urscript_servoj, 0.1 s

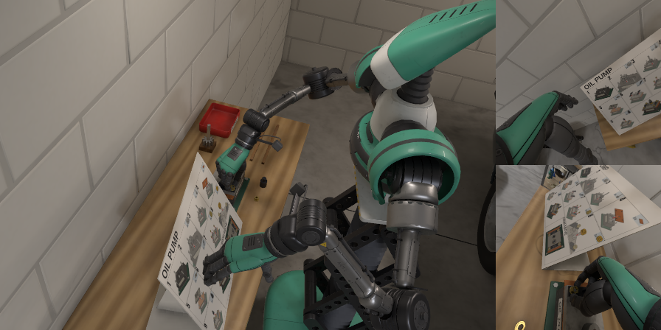R joints 43 42 -63 109 53 -57 4, 425 -37 85, -1 0 -100, 58 82 0, 5, tips 14 32 124, 16 60 124, 7 44 67, -10 40 59, -22 41 54. L joints 2 57 41 118 66 -101 4, 373 465 342, 0 0 -100, -100 0 0, 96, tips 15 12 123, 21 -106 124, 4 -106 125, -13 -107 122, -28 -104 102. Torso joints 370. Base. Camera 390 1023 1132, 0 -74 -67, -99 -9 11
servoj([0.7572, 0.7296, -1.0961, 1.9103, 0.9322, -0.9870, 0.0674]) # right
rq_move(243) # right
set_thumb([0.014, 0.032, 0.124]) # right
set_index([0.016, 0.060, 0.124]) # right
set_middle([0.007, 0.044, 0.067]) # right
set_ring([-0.010, 0.040, 0.059]) # right
set_little([-0.022, 0.041, 0.054]) # right
servoj([0.0298, 0.9882, 0.7167, 2.0532, 1.1557, -1.7668, 0.0681]) # left
rq_move(0) # left
set_thumb([0.015, 0.012, 0.123]) # left
set_index([0.021, -0.106, 0.124]) # left
set_middle([0.004, -0.106, 0.125]) # left
set_ring([-0.013, -0.107, 0.122]) # left
set_little([-0.028, -0.104, 0.102]) # left
set_torso([0.370])
set_base([0.000, 0.000, 0.0000])

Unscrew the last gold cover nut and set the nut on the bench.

servoj([0.7062, 0.7129, -1.0779, 1.9719, 0.7016, -1.0572, 0.3764]) # right
rq_move(255) # right
set_thumb([0.016, 0.043, 0.121]) # right
set_index([0.017, 0.052, 0.122]) # right
set_middle([0.007, 0.043, 0.071]) # right
set_ring([-0.010, 0.041, 0.063]) # right
set_little([-0.021, 0.040, 0.057]) # right
servoj([0.0314, 0.9906, 0.7139, 2.0527, 1.1559, -1.7660, 0.0698]) # left
set_base([0.000, 0.000, -0.0001])
